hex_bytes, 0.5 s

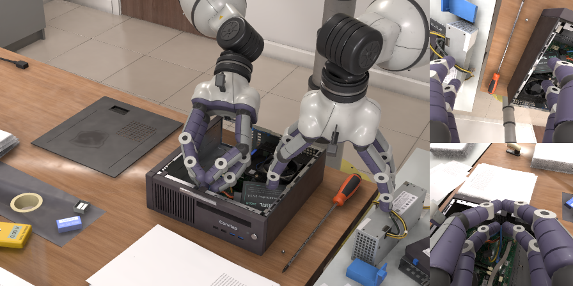R 5 823 1120, -20 57 -79, -97 0 24, 0, tips 29 -9 235, 29 11 235, -29 13 236, -29 -14 236. L 255 803 1086, 5 99 15, -96 0 28, 202, tips 29 116 235, 29 -115 234, -29 -116 235, -29 115 235. Camera 930, 1 55 84, 100 -2 0

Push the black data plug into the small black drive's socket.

7F97FE802800800800FFC8008008008008008008008008008008008008007FF800800800800000800800800800800800800800800800800800
